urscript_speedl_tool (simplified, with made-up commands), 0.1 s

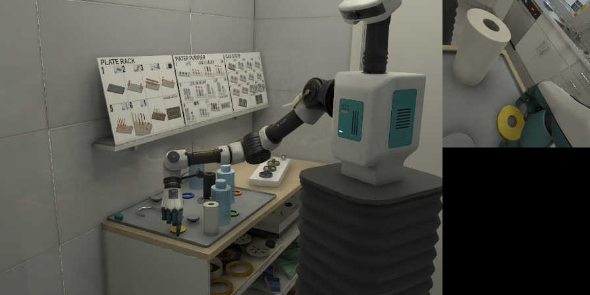R -154 636 1411, 0 100 -1, 12 -1 -99, 45, tips 16 6 124, 15 88 126, 6 44 74, -10 40 66, -21 39 59. Base. Camera 654, 0 24 97, 100 0 0

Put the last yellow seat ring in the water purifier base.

speedl(in_tool([0.000, 0.000, 0.000, 0.00, 0.00, 0.00]), a=5)
rq_move(176)
set_thumb([0.001, 0.029, 0.000])
set_index([0.004, -0.025, 0.000])
set_middle([0.000, 0.003, -0.020])
set_ring([0.001, -0.001, -0.017])
set_little([-0.004, 0.000, -0.020])
set_base([0.000, 0.000, 0.00])
